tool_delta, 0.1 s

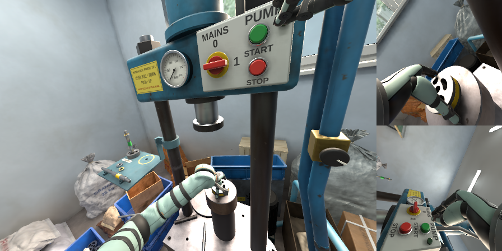R 121 -53 178, -5 23 97, -85 -52 7, 0, tips 12 33 104, 18 40 105, 4 41 105. L 76 513 475, 6 99 10, -53 11 -84, 81, tips 13 17 100, 18 -95 102, 3 -94 103. Base. Head 43 10. Camera 1311, -6 34 94, 99 16 0

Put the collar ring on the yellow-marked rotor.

R500500500t500504499i500502500m500500500 L500500500500500500499t500499500i500501499m500500500 B500500500 E499501
